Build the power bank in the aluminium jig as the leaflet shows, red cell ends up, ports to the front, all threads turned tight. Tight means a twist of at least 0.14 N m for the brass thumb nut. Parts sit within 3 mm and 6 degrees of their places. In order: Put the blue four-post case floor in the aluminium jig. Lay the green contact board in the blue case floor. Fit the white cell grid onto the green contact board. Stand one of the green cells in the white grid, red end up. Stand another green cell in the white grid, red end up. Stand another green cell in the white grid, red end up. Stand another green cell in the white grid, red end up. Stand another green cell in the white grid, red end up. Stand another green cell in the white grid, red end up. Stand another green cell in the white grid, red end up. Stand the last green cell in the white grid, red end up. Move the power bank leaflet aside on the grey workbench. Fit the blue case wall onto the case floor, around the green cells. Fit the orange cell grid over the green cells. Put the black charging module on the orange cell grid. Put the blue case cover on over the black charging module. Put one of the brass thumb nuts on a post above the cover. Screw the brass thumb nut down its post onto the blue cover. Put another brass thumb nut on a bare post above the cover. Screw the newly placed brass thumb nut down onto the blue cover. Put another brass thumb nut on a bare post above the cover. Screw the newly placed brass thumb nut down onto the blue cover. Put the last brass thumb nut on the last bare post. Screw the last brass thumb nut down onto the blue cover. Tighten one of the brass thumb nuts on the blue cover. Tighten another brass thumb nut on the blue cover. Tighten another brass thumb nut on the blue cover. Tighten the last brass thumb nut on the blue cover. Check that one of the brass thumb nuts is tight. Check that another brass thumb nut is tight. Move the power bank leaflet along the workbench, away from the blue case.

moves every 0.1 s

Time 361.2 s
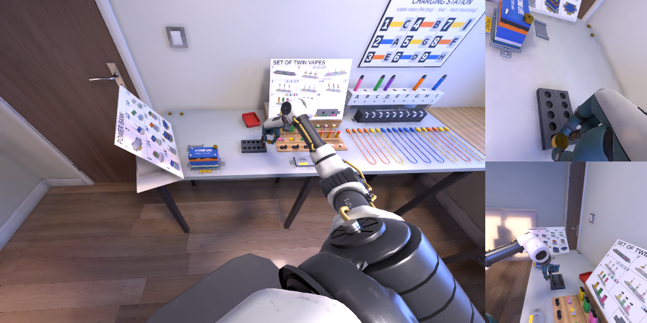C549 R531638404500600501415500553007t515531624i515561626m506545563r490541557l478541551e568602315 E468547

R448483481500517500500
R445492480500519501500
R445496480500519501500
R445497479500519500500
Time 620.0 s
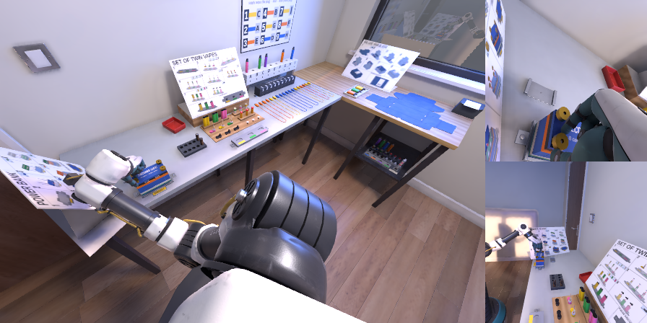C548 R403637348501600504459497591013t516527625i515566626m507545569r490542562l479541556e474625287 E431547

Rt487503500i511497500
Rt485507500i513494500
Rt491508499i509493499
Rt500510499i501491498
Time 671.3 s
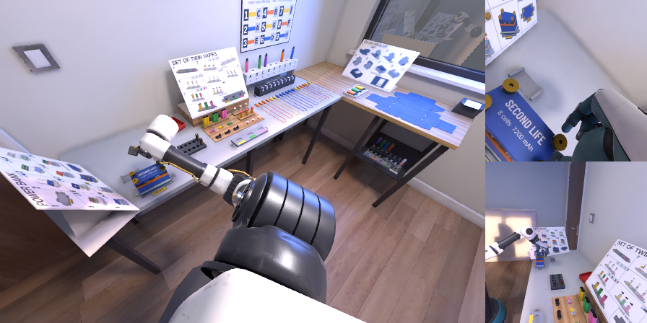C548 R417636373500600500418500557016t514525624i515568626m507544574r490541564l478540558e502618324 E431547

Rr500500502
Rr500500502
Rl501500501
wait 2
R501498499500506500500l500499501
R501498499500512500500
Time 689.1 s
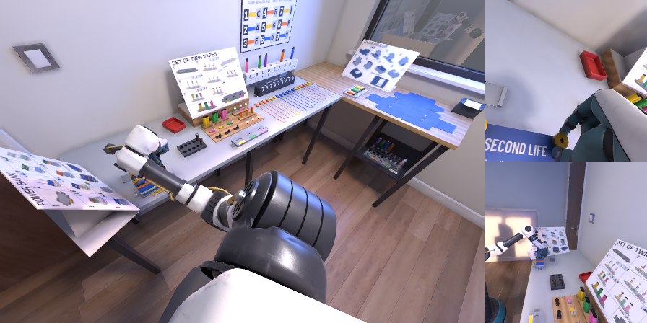C548 R417637373500600500469500595006t515532624i517561625m507545563r490543556l478541551e487622311 E431547

hold
R499498499500503500500
R499498499500505500500
R499498498500504500500
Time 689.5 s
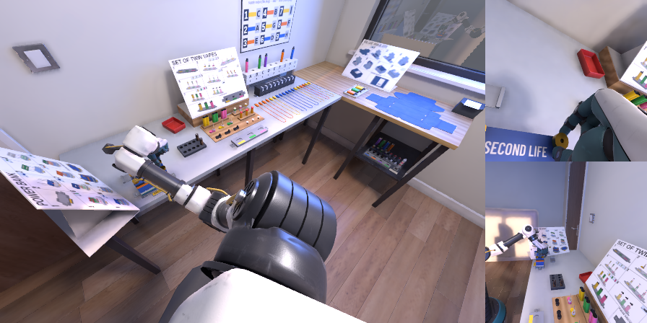C548 R417637373500600500472500596006t515532624i517561625m507545563r490543556l478541551e486622310 E431547

hold
Rt512535483
R500498499
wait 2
R499498499500503500500
R499498499500506500500
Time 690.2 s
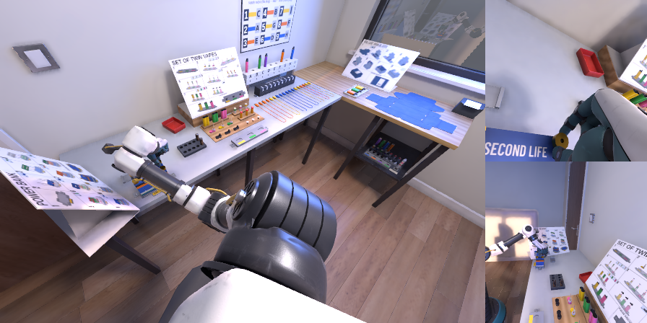C548 R417637373500600500474500596006t515532624i517561625m507545563r490543556l478541551e485622310 E431547

hold
hold
Rt513535483i505470485
hold
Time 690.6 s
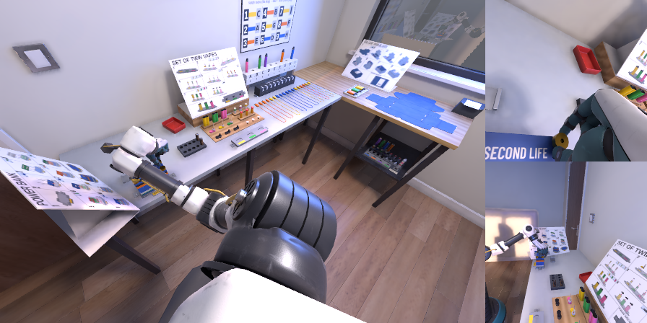C548 R417637373501600500477500597006t515532624i517561625m507545563r490543556l478541551e484622309 E431547

hold
R499498498500503501500
R499498498500505501500
R499498498500504500500
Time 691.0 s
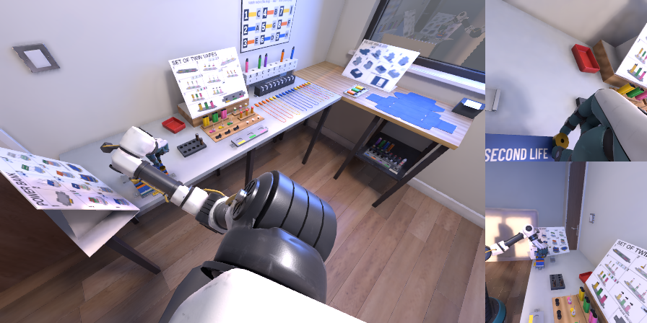C548 R417637372500600500480500598006t515532624i516561625m507545563r490543556l478541551e483622309 E431547

hold
hold
R500498499500504500500
R500498499500508500500
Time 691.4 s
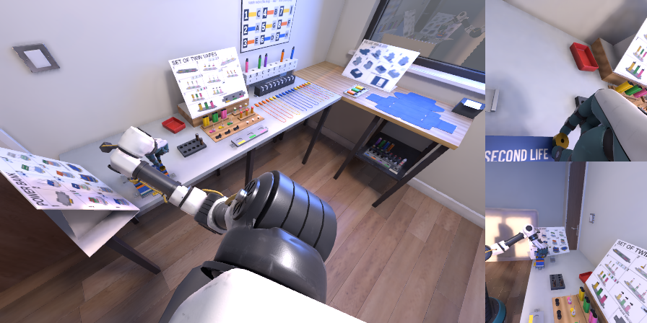C548 R417637372500600500482500598006t516532624i516561625m507545563r490543556l478541551e483622309 E431547

hold
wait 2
Rt507519494i502484495
Rt499500500i500499500
Rt500498500i500502500
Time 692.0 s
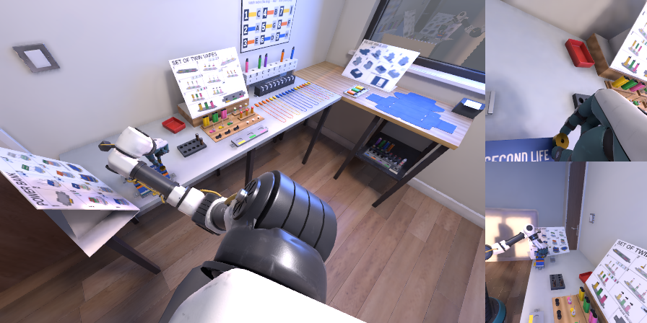C548 R417637373500600500488500599007t515531624i516562625m507545563r490543556l478541551e481622308 E431547

Rt501496500i500504500
R500498498t502494500i500506500m500500502r500499502l500499502
Rt501494500i499507500m500497504r500497503l500499504
Rt500497500i500503500m500498507r500498506l500499503
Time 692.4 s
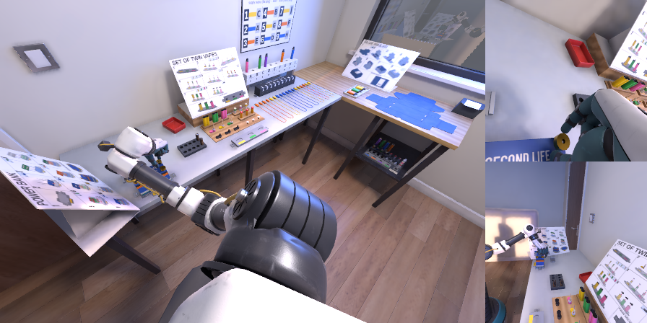C548 R416637372500600500488500599016t516525625i516568625m507544565r490541558l478541553e481621308 E431547

R501498499t499500500m500499507r500499504l501499505
R501497499i500499500m499500506r500500503
R501495499m499501504r500500502l501499504
R500495499m500500502r500500502l500500502
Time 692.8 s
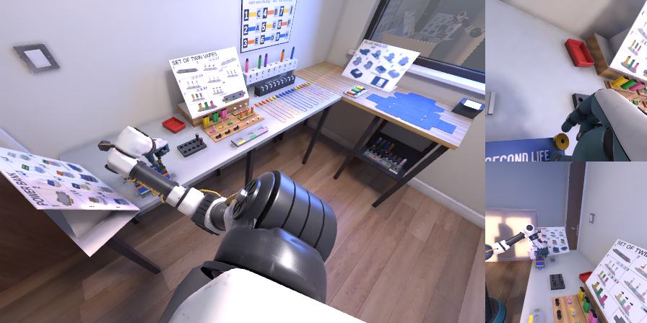C548 R417636372500600500488500599016t515525625i515569625m506543572r490540562l479539558e481621308 E431547

R500496499m500501502r500500502
Rr500500502l500500501
Rr500500502
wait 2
R501487498500497500500
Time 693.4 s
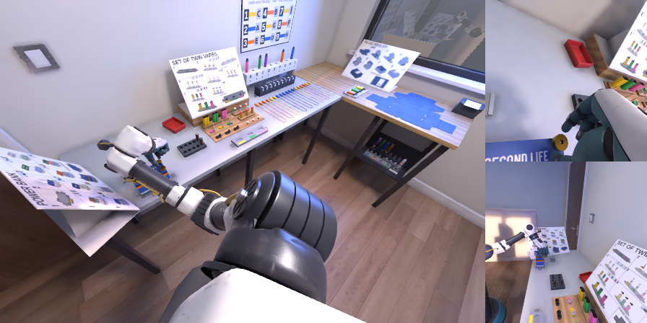C548 R416636372500600500488500599016t515525625i515569625m506544574r490540566l479539560e481621308 E431547

R502478497500494500500
R503481496500489501500
R504491495500484500500
R505497494500481500500
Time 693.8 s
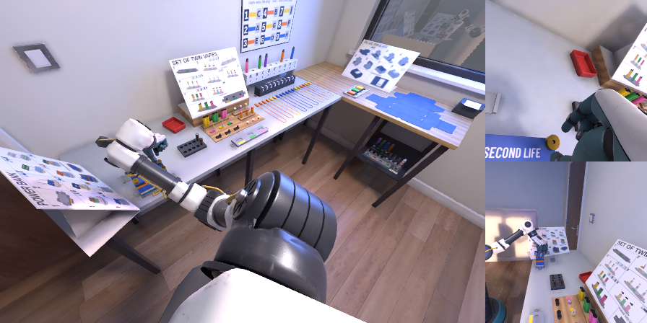C548 R417630372500600500477500597016t515525625i515569625m506544574r490540566l479539560e484621311 E431547

R505498495500481500500
R504499494500481500500
R504498494500482500500
R504498494500482500500
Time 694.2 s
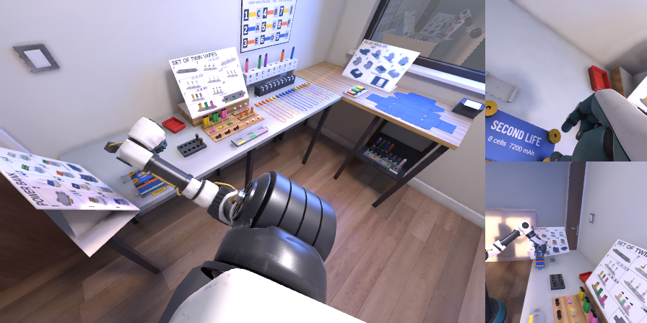C548 R419630369501600500449500586016t515525625i515569625m506544574r490540566l479539560e493622315 E431547

R504498495500481501500
R504498494500481501500
R504498494500482500500
R504498494500482500500
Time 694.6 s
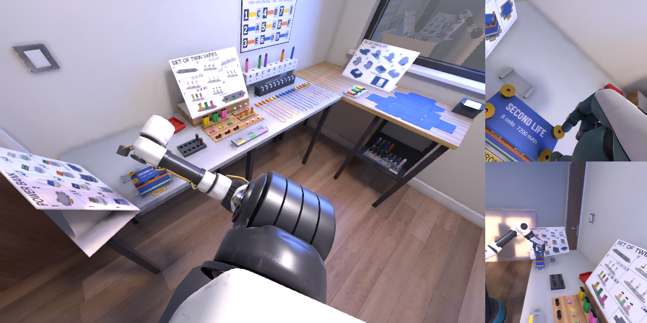C548 R420630368500600500428500569016t515525625i515569625m506544574r490540566l479539560e502620321 E431547

R504498495500482500500
R504498495500481501500
R504498495499481501500
R504498494499482500500
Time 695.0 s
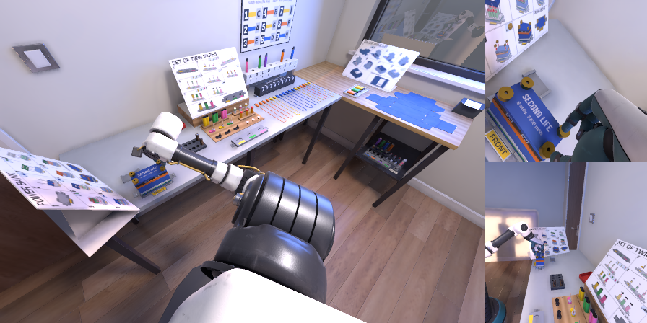C548 R422630366500600501414500550016t515525625i515569625m506544574r490540566l479539560e512615329 E431547

R503499494500483500500
R503503495500486500500
R502507497500490500500
R501505498500495500500
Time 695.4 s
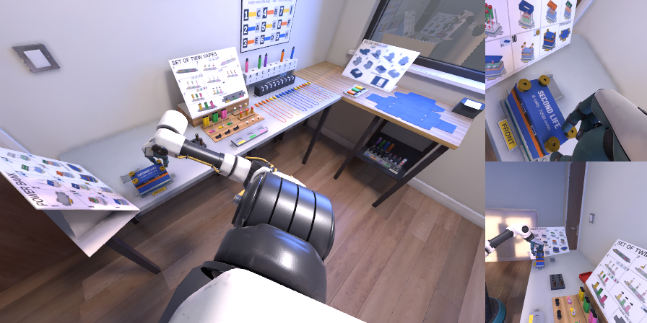C548 R423631364500600500405500530016t515525625i515569625m506544574r490540566l479539560e517611333 E431547

hold
hold
R499502499500498500500
R499506499500496500500
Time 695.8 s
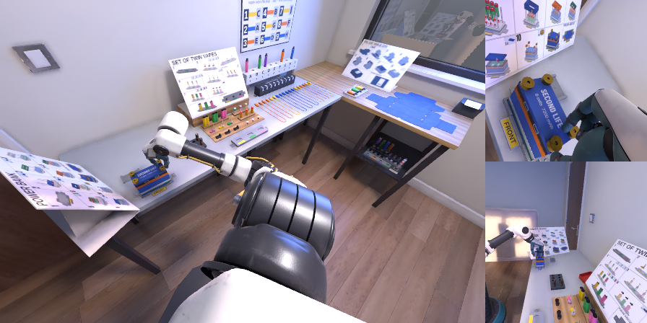C548 R423633364500600500404500527016t515525625i515569625m506544574r490540566l479539560e518611333 E431547

R499508499500496500500
R500508499
R500505499
hold
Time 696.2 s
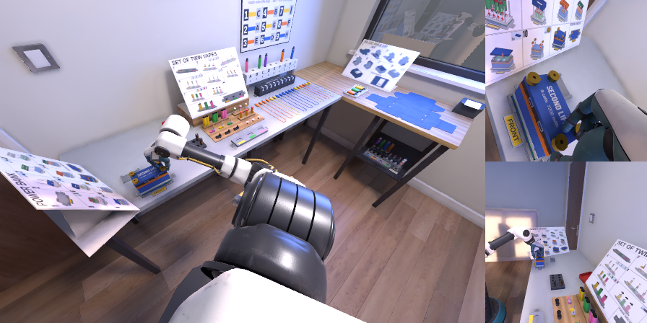C548 R423636364500600500403500523016t515525625i515569625m506544574r490540566l479539560e518612332 E431547

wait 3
R500499499
R500500499t500506500i500495500
hold
Ri500495500
